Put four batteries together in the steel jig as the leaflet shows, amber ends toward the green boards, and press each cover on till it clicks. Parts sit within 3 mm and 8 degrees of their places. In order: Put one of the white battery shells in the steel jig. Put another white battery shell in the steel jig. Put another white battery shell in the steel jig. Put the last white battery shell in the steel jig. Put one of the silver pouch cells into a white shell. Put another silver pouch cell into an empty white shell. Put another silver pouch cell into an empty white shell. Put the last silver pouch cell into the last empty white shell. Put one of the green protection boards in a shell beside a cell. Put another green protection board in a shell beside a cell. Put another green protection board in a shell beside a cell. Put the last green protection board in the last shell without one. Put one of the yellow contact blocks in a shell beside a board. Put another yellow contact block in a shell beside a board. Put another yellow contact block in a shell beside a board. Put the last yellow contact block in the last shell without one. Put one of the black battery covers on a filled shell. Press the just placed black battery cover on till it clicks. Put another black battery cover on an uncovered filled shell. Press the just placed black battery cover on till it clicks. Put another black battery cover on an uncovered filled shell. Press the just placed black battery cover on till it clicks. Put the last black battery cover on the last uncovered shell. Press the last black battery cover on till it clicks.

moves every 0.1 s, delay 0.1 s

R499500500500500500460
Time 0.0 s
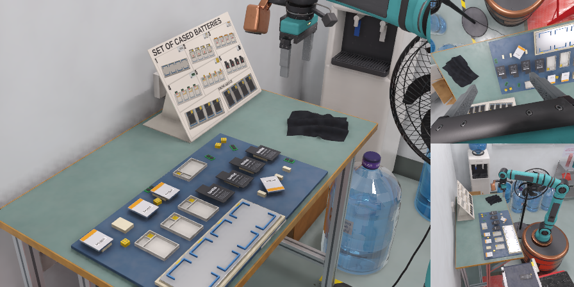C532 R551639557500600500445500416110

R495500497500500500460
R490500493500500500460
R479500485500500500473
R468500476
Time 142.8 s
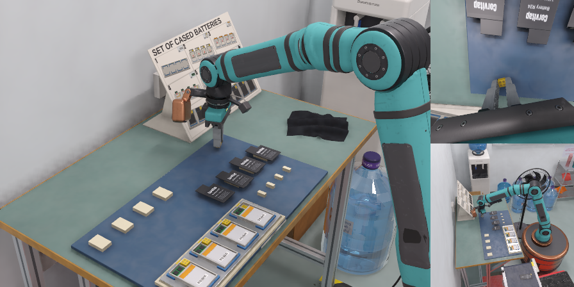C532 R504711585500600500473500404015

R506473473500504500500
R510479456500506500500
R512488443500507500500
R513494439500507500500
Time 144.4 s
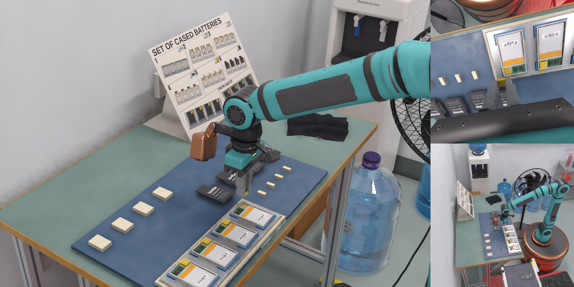C532 R520704512500600500445500417015

R501508491
R499507497
hold
hold
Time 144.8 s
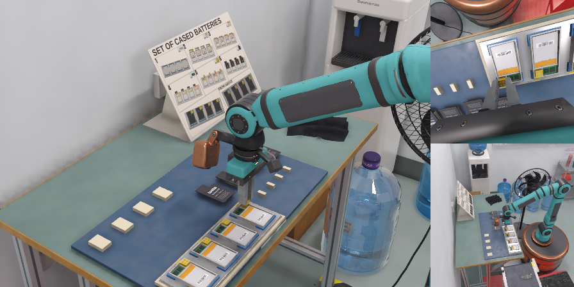C532 R520706510500600500443500417015

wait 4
R498501500
R498502501
hold
R499501500
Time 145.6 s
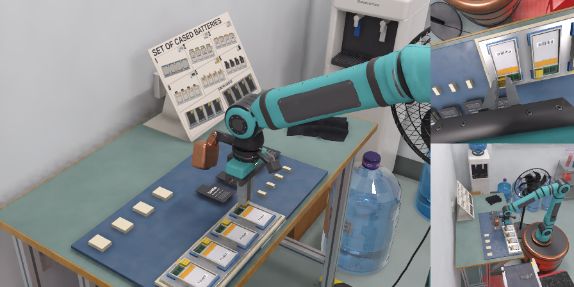C532 R520706510500600499444500417015

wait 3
R499502499500499500500
R499504499
R499505500
R499506500
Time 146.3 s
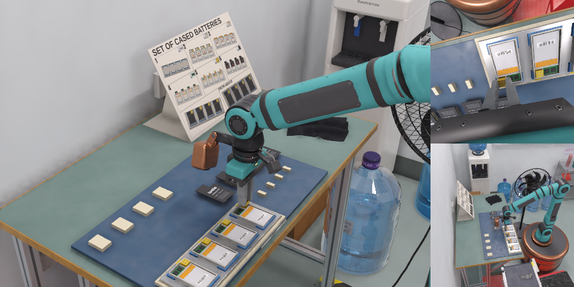C532 R520707510500600499444499417015

R499506500
hold
hold
hold
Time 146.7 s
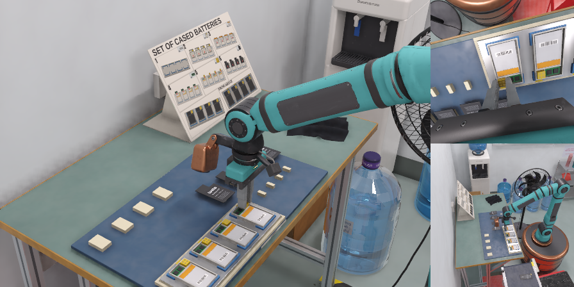C532 R520709510500600499444499417015

R499501499500500500508
hold
hold
hold
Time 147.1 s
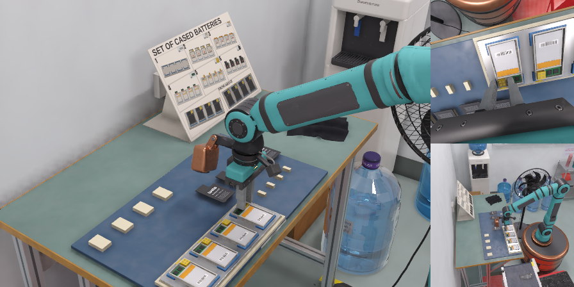C532 R520709510500600499444499417023

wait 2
R499497500500500500540
R500493503500500500540
R503489515500500500540
R507488531
R511491548
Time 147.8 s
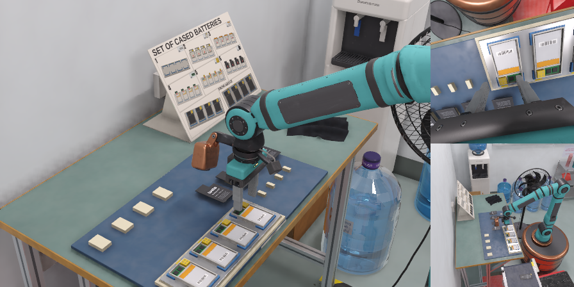C532 R521706512499600499444499417064

R513495558
R515499564
R516500566501501499500
R516500566
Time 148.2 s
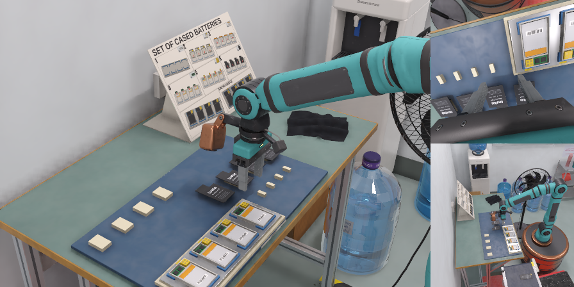C532 R526704532499600499444498417064

R516500565
R516501565
R516501565
R514502561
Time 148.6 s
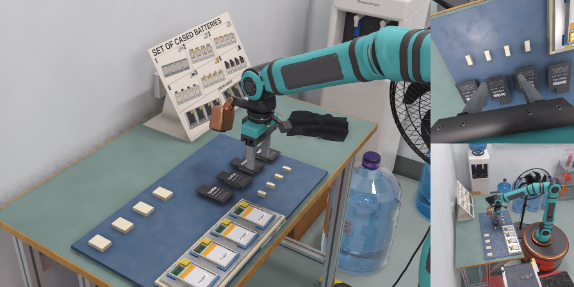C532 R532704555499600499443499418064

R512503553
R509505538
R505506523
R502505510
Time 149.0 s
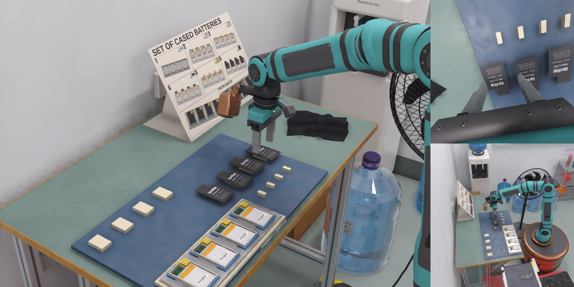C532 R536705572500600499443499418064

hold
hold
R500500500
hold
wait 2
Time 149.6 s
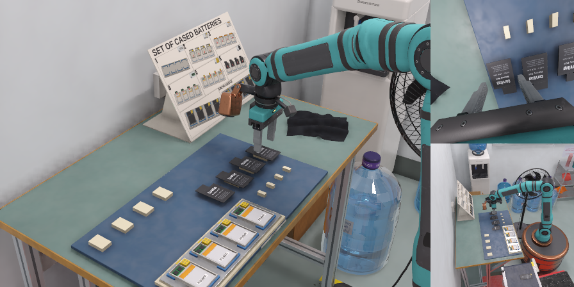C532 R537706574500600500444500417064

hold
R500499499
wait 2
R500505498
R500511498
R500514498
R500513499
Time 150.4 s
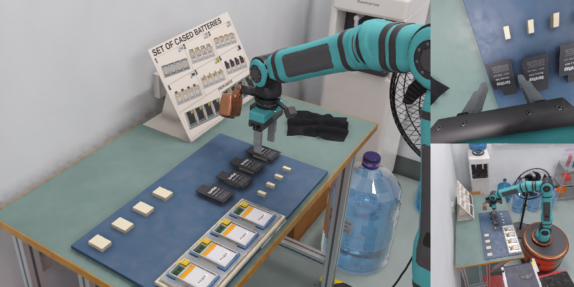C532 R537708574500600500444500417064

R500510499
R499507499
hold
hold
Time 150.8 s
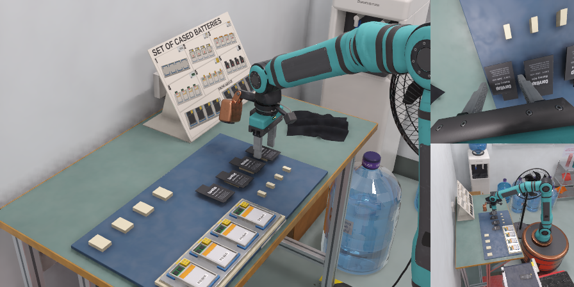C532 R537712574500600500444500417064

hold
R500500500500500500486
hold
hold
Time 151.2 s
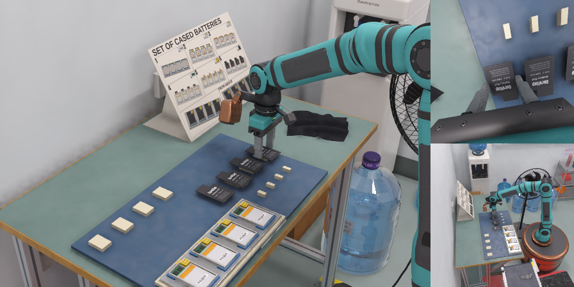C532 R537712574500600500444500417053

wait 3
R500496499
R499492497
R498484488
R496478476
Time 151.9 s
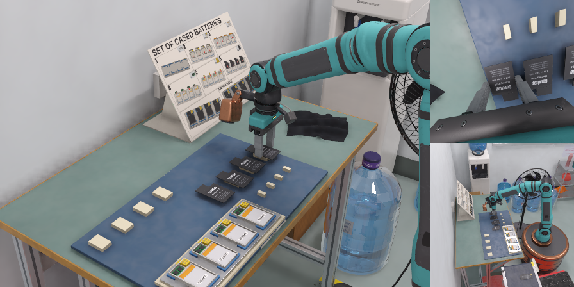C532 R537710573500600500443500417053

R494480459
R491486446
R490495437
R490498435
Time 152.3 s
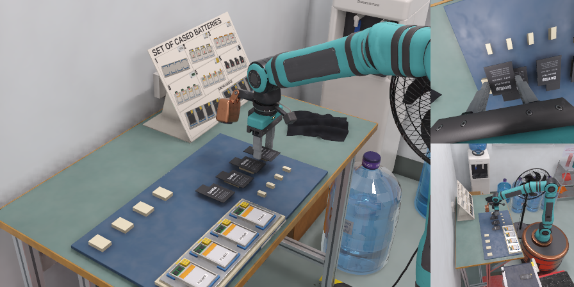C532 R534704556500600500444500417053

R490500434
R490500434
R489500434
R489500434
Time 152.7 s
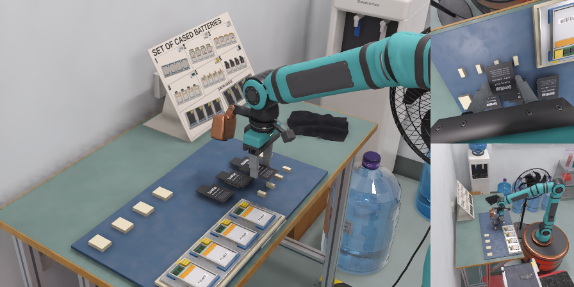C532 R531704534500600500444500417053

R489501434
R490501434
R491502439
R491503447
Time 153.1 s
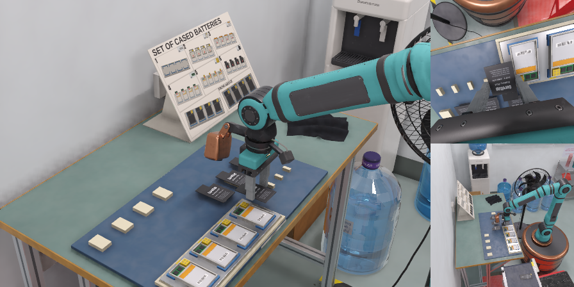C532 R527704511500600501444501417053

R493506463
R495508478
R498509490
R498507497
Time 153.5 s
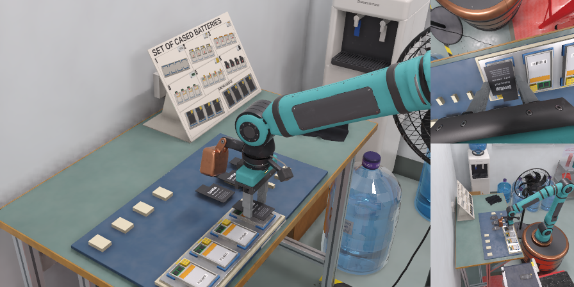C532 R526706501500600500444500417053

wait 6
R499501500
hold
hold
R499502500500499500500
hold
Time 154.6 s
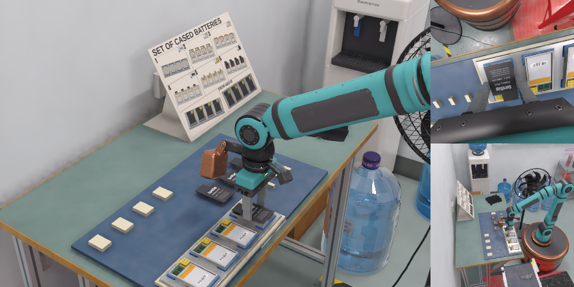C532 R525707501500600500444500417053

R499504500
R499504500
hold
hold
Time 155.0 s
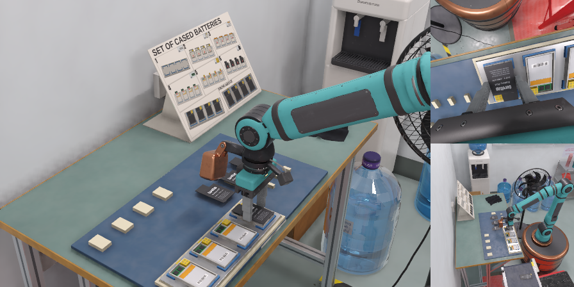C532 R525708501500600500444500417053

R499501499
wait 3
R499501500500500500510
hold
hold
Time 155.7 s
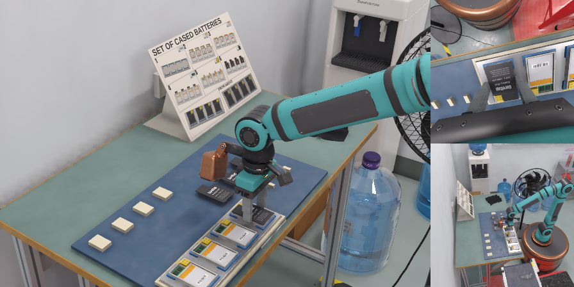C532 R525709501500600500444500417064

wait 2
R498498500
R498496500
R499496499
R499498499
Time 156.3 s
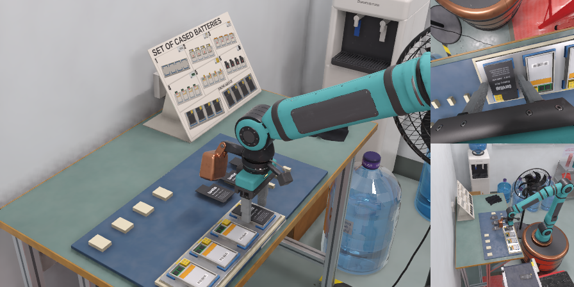C532 R525708501500600500444500417063

hold
hold
R499500500500500500467
hold
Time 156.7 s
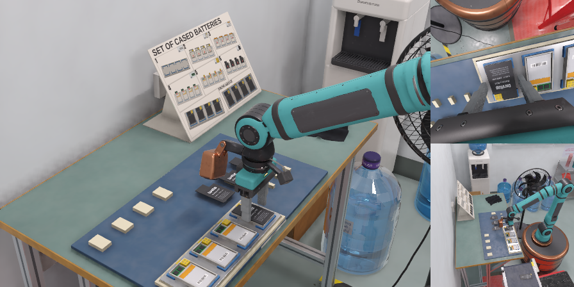C532 R525707501500600500444500417053

hold
R499501500
hold
R499504500
R499508500
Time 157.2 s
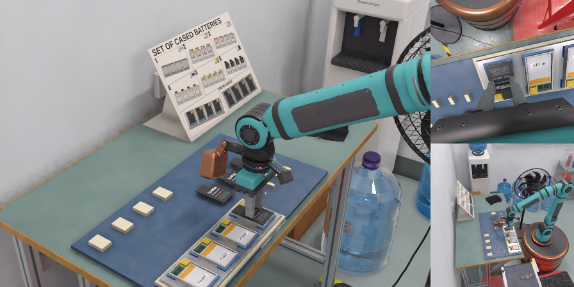C532 R525707501499600500444499417030

R499511500
R499512500
R499513499
R499511499
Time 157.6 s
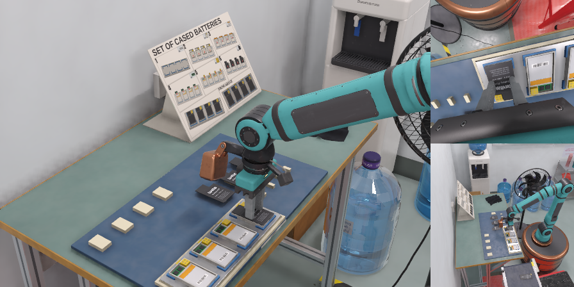C532 R525709501499600500444500417030

R499507499
R499502499
R499498499
R499495499
R499495499
hold
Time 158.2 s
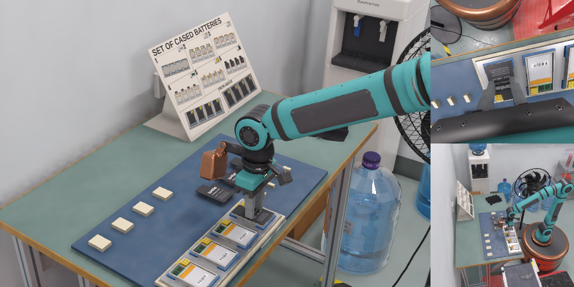C532 R525708501500600500444500417030

R499499500
hold
hold
R499496500500500499534
R499493503
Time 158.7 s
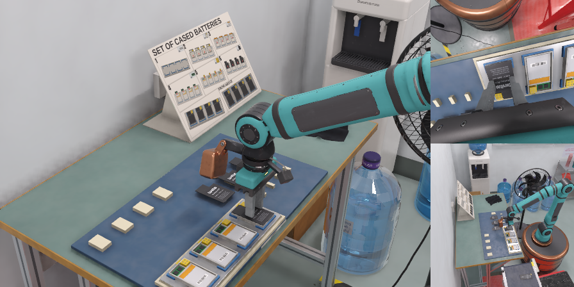C532 R525707501499600500444499417031

R498492518
R498494536500500500500
R498497554
R498498564
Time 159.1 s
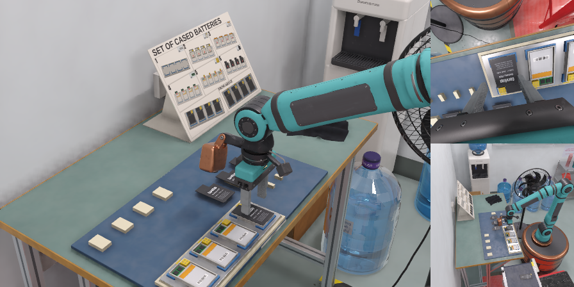C532 R525704509500600500444500417064

R499500569
R498500571
R498501571
R498501570501501500500
